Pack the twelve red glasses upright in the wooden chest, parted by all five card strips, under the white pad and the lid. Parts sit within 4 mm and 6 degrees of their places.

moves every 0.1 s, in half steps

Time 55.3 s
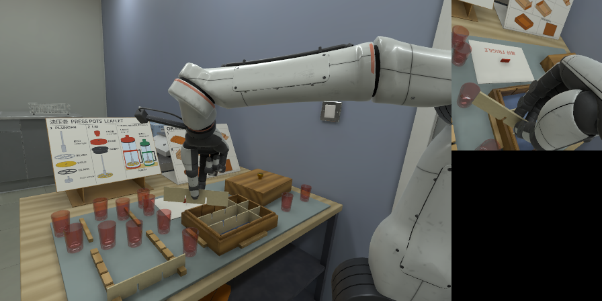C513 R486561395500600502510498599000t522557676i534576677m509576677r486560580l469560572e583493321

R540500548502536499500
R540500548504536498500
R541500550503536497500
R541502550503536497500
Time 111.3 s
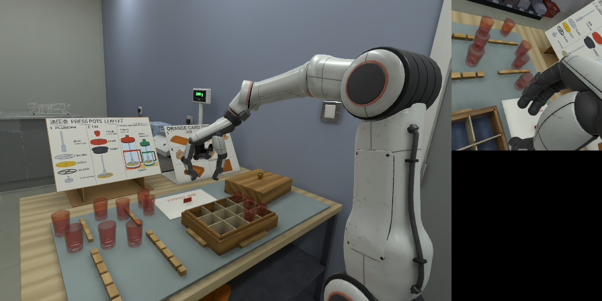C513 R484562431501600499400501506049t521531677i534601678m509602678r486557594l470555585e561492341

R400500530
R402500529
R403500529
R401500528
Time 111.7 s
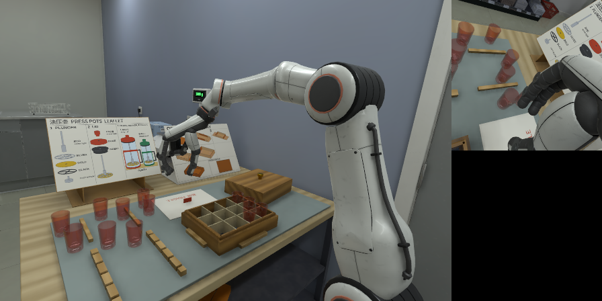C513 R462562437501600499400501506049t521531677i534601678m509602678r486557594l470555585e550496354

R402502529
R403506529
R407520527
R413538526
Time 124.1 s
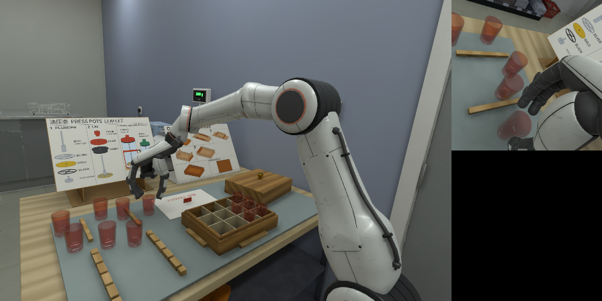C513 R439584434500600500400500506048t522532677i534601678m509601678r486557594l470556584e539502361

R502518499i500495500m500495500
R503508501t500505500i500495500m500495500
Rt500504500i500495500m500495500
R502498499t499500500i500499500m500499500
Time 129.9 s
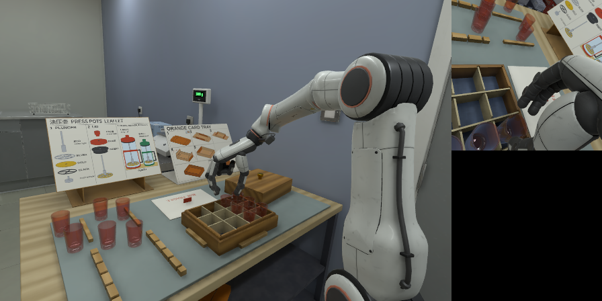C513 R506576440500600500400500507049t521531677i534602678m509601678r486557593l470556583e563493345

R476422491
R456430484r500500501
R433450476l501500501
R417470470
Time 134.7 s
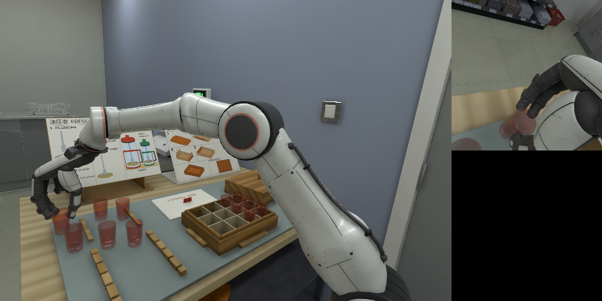C513 R389584398500600500400500506036t521537676i534594678m509595678r486557590l470556580e515513355

R522426501t501510498r500500496
R541424504t501513498m500495498r500501496l500501497
R561436504t501514497m500494498r500501496l500501497
R581456506i499492498r499501496l500501497
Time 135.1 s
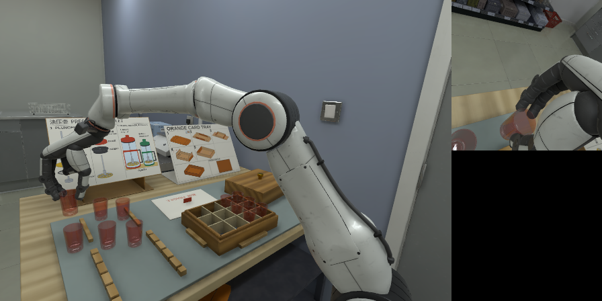C513 R397569399500600501400499507035t521537677i534594679m509594678r486558584l470558576e522507353

R595474507r499501496l500501497
R604488510
R608494508r500502498l500501498
R608498508
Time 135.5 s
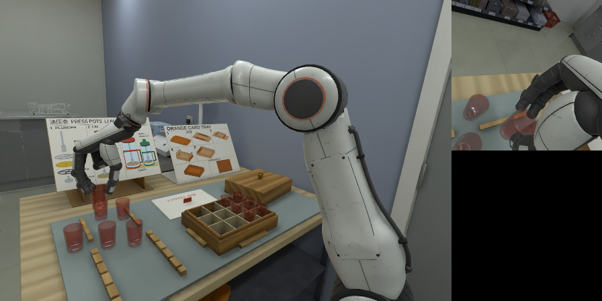C513 R419566401499600501400499507035t521537677i534593679m509594678r486559580l469559573e539497347

R608498508
R609498510t502513497r499502499
R607498511
R609500510
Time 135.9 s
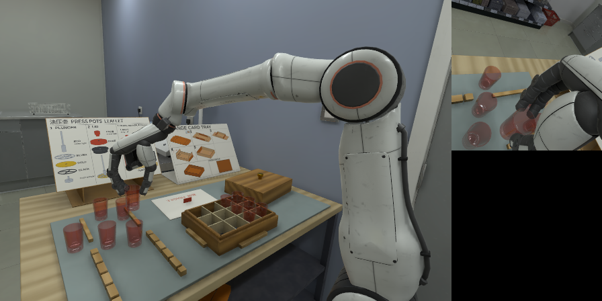C513 R442566403498600501400498507035t521537677i534593679m509594678r485561579l469559572e554492339

R611500509
R608498508
R608498508
R607500511498500496500
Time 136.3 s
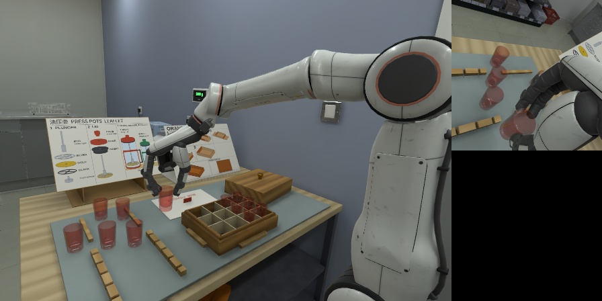C513 R465566405498600501400498507035t521537677i534593679m509594678r485561579l469559572e566491329

R609500510
R609500510
R606500509
R606500509
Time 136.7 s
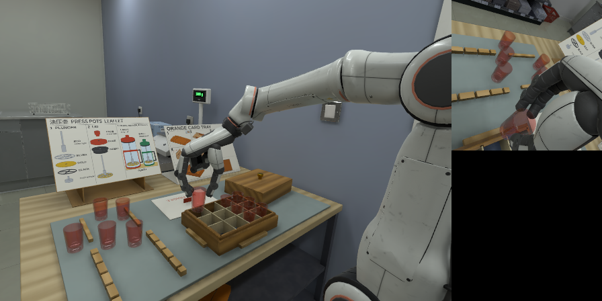C513 R488566407498600501400498507035t521537677i534593679m509594678r485561579l469559572e572491319

R604500510
R600500509
R591500509
R566502506
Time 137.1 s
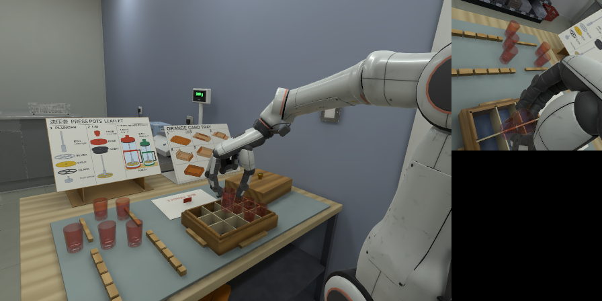C513 R510566409498600501400498507035t521537677i534593679m509594678r485561579l469559572e571492312

R542504506
R519504503
R507502501
Rt503514497
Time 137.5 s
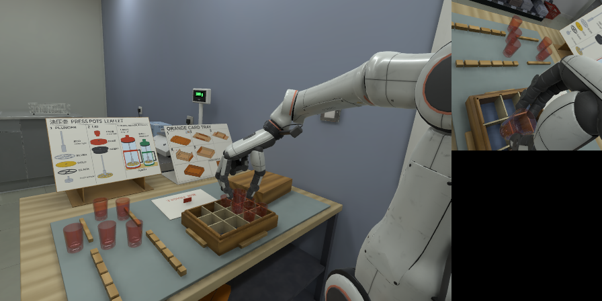C513 R515567409499600500400499507035t521537677i534593679m509594678r485561579l469559572e570492312

hold
hold
hold
R500500500
R497500499
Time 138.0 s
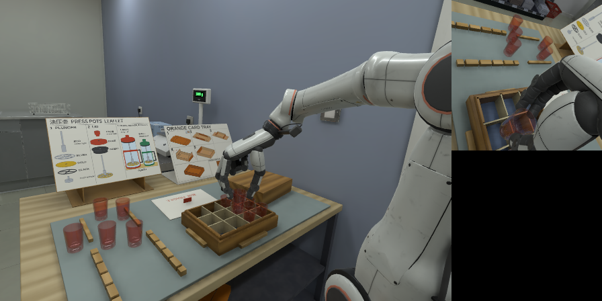C513 R515567409500600500400500507035t522537677i534593679m509594678r485561579l469559572e570492312

hold
hold
hold
R501510502
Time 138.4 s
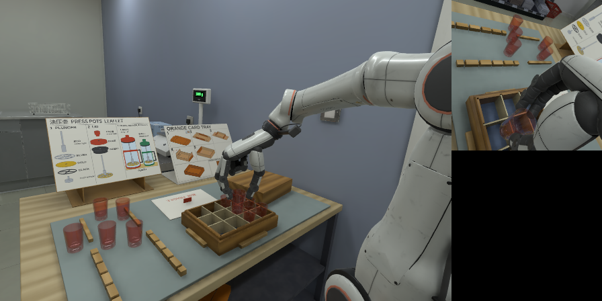C513 R515567409500600500400500507035t522537677i534593679m509594678r485561579l469559572e570492312

R499522503498500501500
R499538503
R501548502
R502552499
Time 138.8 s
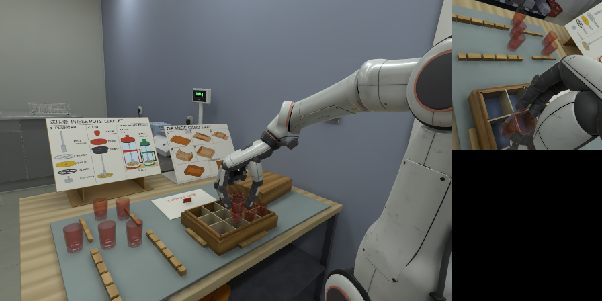C513 R515576410500600499400500506035t522537677i534593679m509594678r485561579l469559572e570492315

R502550499
R502536499
R502524499
R500516500
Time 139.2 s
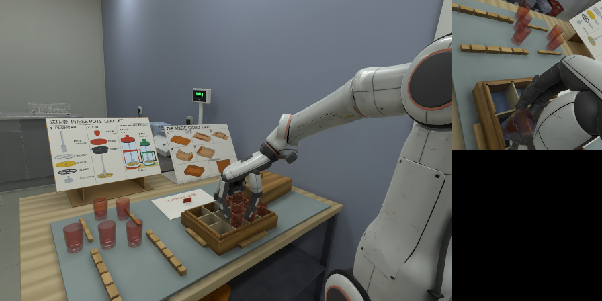C513 R515584410500600499400500507035t522537677i534593679m509594678r485561579l469559572e569492317

R500512500
R500506500
hold
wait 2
Rt500507499i499496499m500497499
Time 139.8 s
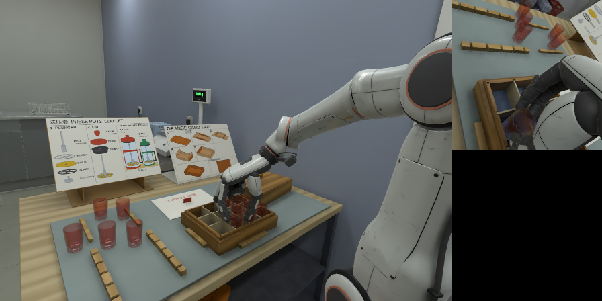C513 R515585410500600499400500506035t522537677i534593679m509594678r485561579l469559572e569492317

R502496499t499500500i500499500m500499500
Rt500499500i500501500m500501500
R500498500t501499500i500502500m500502500
Rt501499500i500503500m500503500
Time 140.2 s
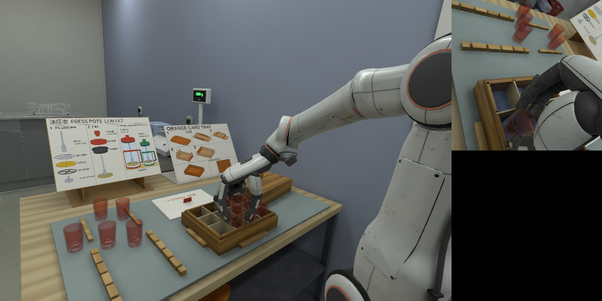C513 R515585410500600500400500507039t522535677i534595679m509595678r485561579l469559572e569492317

Rt500498500i500503500m500503500
Rt500495500i500507500m500506500r500498505l501498504
Rt499496500l500498504
Rt499499500i499503500r501496506l501497508
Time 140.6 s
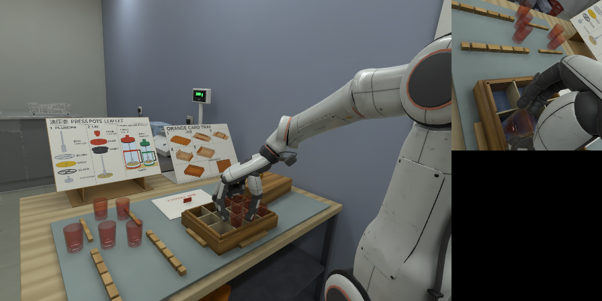C513 R515585410500600499400500507049t522531677i534602679m509601678r486559583l469558575e569492317

R500498500i499500500r500498507l500499505
R500486500i500499499r500499506l501500504
R500468500r500501505l501500502
R497444499r500500503l501500502
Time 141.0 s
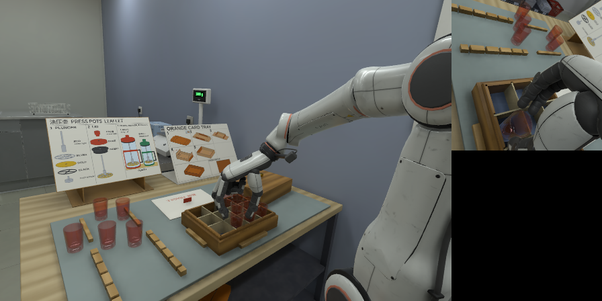C513 R514582410500600499400500507049t521531677i534601678m509602678r486557591l469556581e570492316

R492428497r500500503l500500502
R477424492l500500502
R458432490
R435450485500502500500l501499501
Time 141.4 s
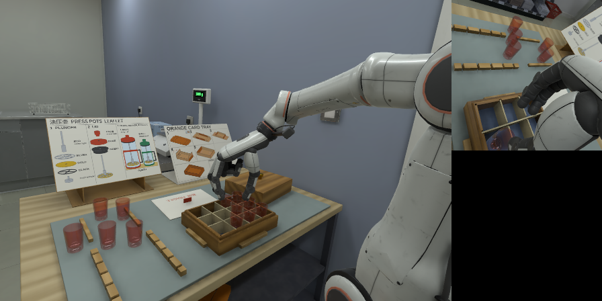C513 R509566408500600500400500507049t521531677i534601678m509602678r486557594l469556584e571492313

R420468480500506500500
R409484476500506500500
R402494475501504502500
R398500474502504504500
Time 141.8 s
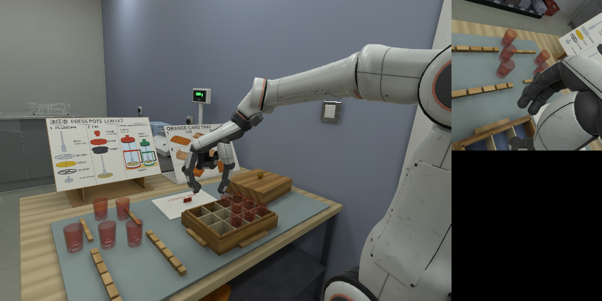C513 R490562403502600500401502510049t521531677i534601678m509602678r486557594l470555584e574492316

R400502476500506504500
R402500475500506504500
R399500474502504504500
R399500474502504504500
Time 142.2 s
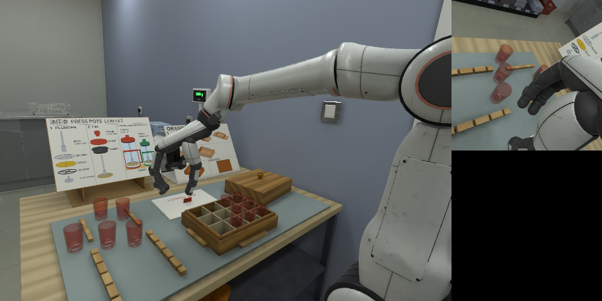C513 R468562398502600500401502514049t521531677i534601678m509602678r486557594l470555584e571491324

R399502474502506504500
R400502476
R402500475500504504500
R399500474500506504500
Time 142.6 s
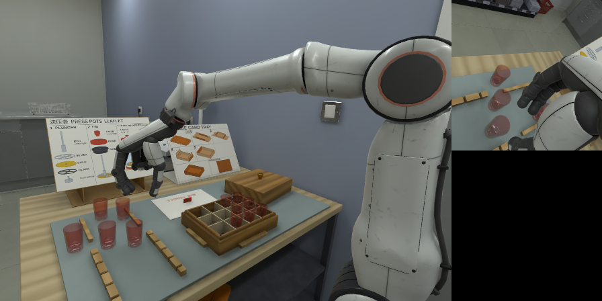C513 R445562392502600499402502518049t521531677i534601678m509602678r486557594l470555584e562491332

R402500475
R400502476502504504500
R400506476502506504500
R406520475500506504500
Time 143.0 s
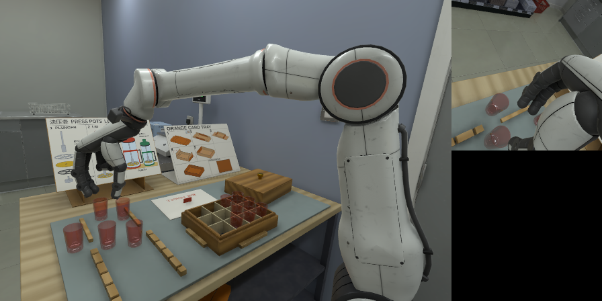C513 R423562387501600500402501522049t521531677i534601678m509602678r486557594l470555584e548493338

R414538478500504504500
R439560485
R463572490501502502500
R486560497
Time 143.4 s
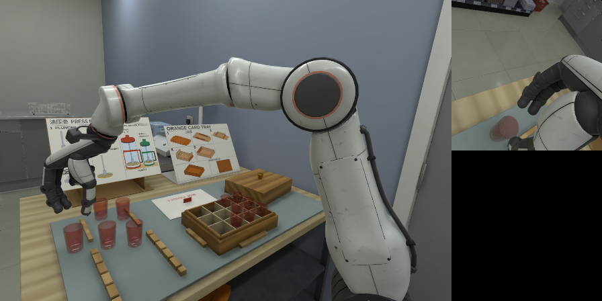C513 R408574383501600500403501524049t521531677i534601678m509602678r486557594l470555584e536497341

R498542501
R503520501
R503506501
hold
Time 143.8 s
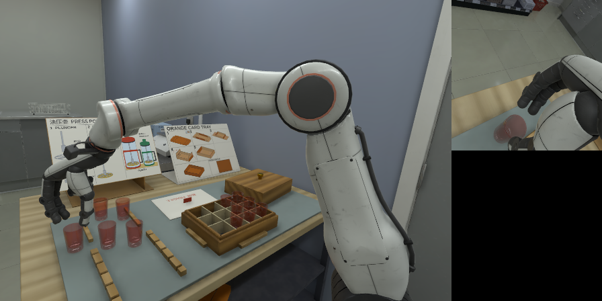C513 R407579383500600500403500524049t521531677i534601678m509602678r486557594l470555584e535498341

hold
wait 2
R504496500
R506496499
hold
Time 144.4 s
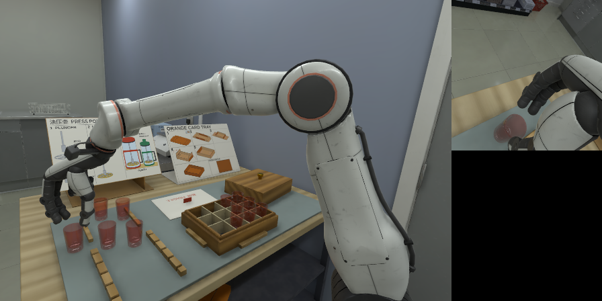C513 R408579383500600500403500524049t521531677i534601678m509602678r486557594l470555584e536498341

hold
hold
R503504501
R503514501
R503524501
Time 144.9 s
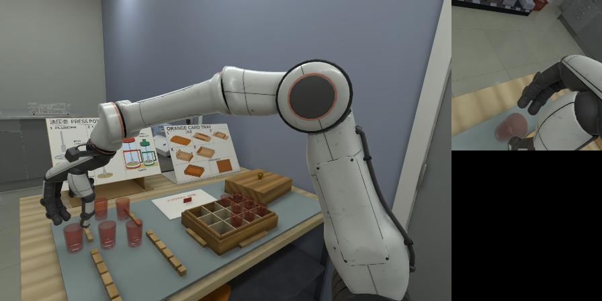C513 R408581383500600500403500524049t521531677i534601678m509602678r486557594l470555584e535498341

R504526500t500504499i500498500m500496499
R504524498t500506499i500495500m500494499
R502518499t500505500m500495500
R502510499t500503500i500495500m500496500
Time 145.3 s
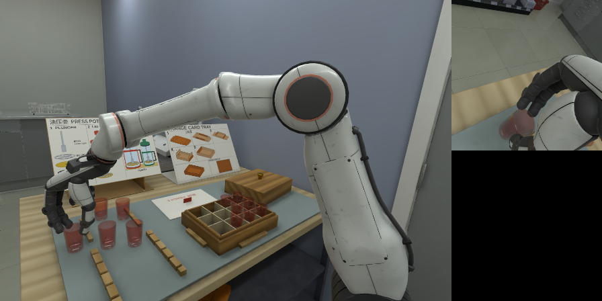C513 R408586383500600500403500524039t521536676i534597678m509597678r486557594l470555584e534498342

Rt500503500i500495500m500496500
Rt500499500i500495500m500499500
Rt500502500i499500500
R504496500t501508498i499499499m500498499r500501497l500501498
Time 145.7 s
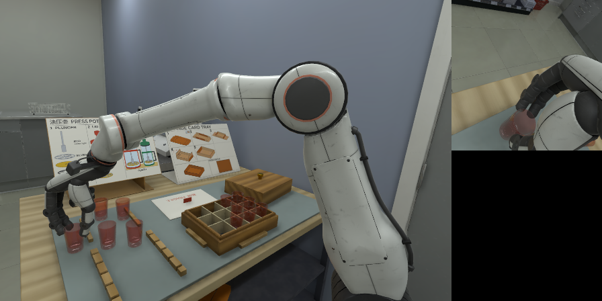C513 R408587383500600500403500524038t521535677i534594678m509595678r486557594l470555584e534498342

R504482500t501510498i499498499m500497499r500500496l501501496
R505464502m500496499r500500496
R511438504t500508498i499495499m500495498r500500496l501501496
R520422507t500509498i499494499m500494498r500500496l501501497
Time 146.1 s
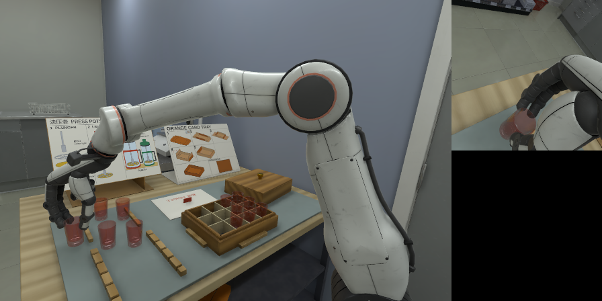C513 R409580383500600500403500524036t521538676i534595678m509595678r486557589l470557580e536497341

R539420514t501510498r500501496l500501497
R554432520t501512498r500501496l500501497
R573450527500496500500r500501496l500501497
R590468533500492500500r499501496l500501497
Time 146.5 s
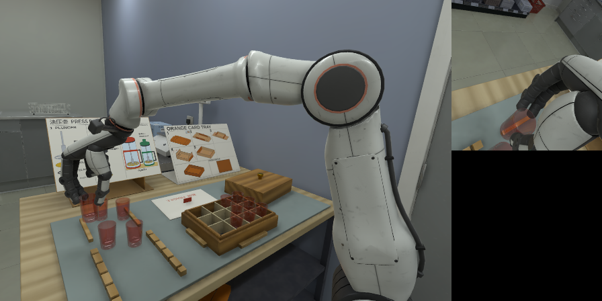C513 R420566387499600501403499523035t521538676i533595678m509595678r486558584l470558575e546494339

R601486537499492498500i499494498r499501497l500501497
R604494538499494498500
R604500540499496498500r500502498
R604500540499496498500
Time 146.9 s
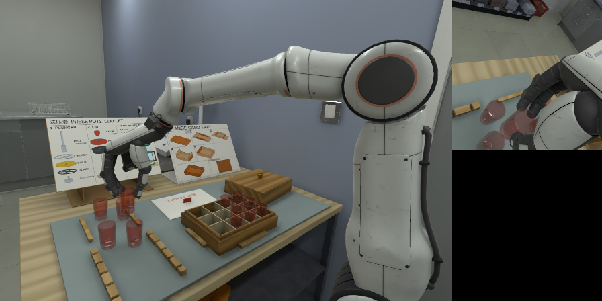C513 R441564396499600501402498518035t521538677i533595678m509595678r486559581l469559573e559491334

R604500538498494496500
R604500538498494496500
R604500540499494498500
R604500540499494498500
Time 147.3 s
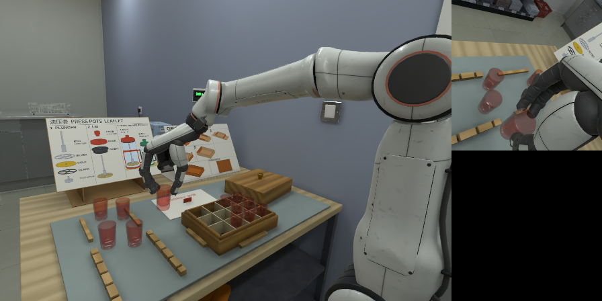C513 R464564404498600500401498514035t521538677i533595678m509595678r486560580l469559572e567491328

R604500540
R604500540500496496500
R604500540500494496500
R601500537498494496500
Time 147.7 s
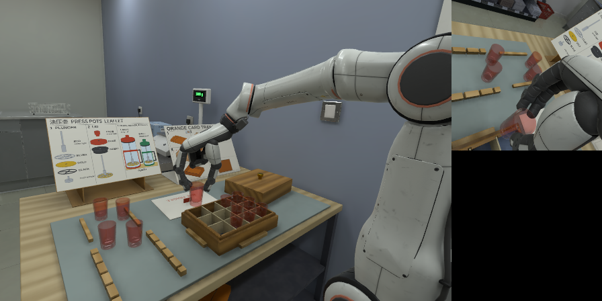C513 R486564413498600501401498510035t521538677i533595678m509595678r486560580l469559572e569491324

R596500537498494496500
R589502534
R563512525498498496500
R534518514498498496500
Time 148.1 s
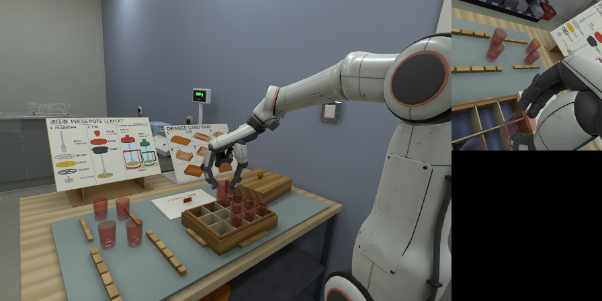C513 R504565420498600500400498507035t521538677i533595678m509595678r486560580l469559572e568491324

R513514505
hold
hold
hold
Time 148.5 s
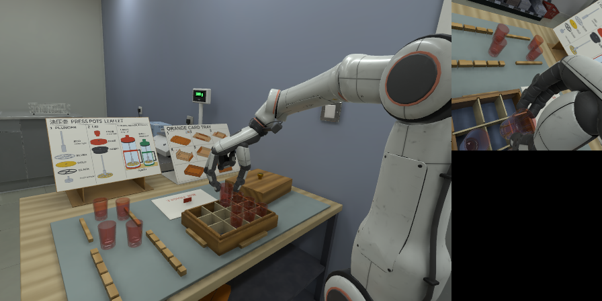C513 R506566420499600500400499507035t521538677i533595678m509595678r486560580l469559572e568491325

hold
hold
R499502498
hold
hold
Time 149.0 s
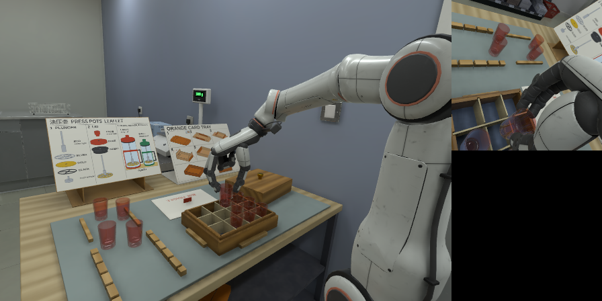C513 R506567420500600500400500507035t521538677i533595678m509595678r486560580l469559572e568491325

hold
R500508500502500499500
R499520498504500498500
R499536498
